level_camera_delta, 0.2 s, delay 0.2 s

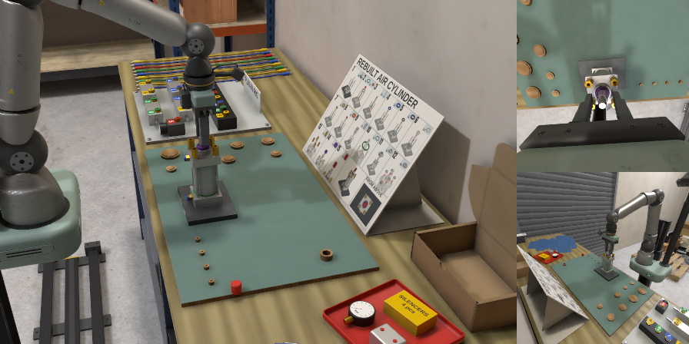R -134 607 1258, 0 100 0, 27 0 -96, 37. Base. Camera 1667, 0 49 87, 100 1 0

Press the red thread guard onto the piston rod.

R510435462500500500500
